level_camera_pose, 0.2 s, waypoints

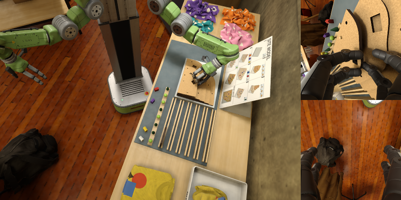R -626 807 516, 0 100 0, 96 0 -27, 126, tips 18 -74 147, 18 74 147, -18 74 147, -18 -74 147. L 277 921 567, -64 72 -27, 69 69 23, 17, tips 19 46 135, 18 13 127, -18 13 126, -18 30 148. Base. Camera 1028, 1 90 43, 100 -1 0
R343702379500600500596500473126t500500500i500500500m500500500r500500500 L569730392436572473569569523017t500500500i500500500m500500500r500500500 B500500500

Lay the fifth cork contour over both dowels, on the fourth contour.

L573730393435572473568570522018t500501499r500501499
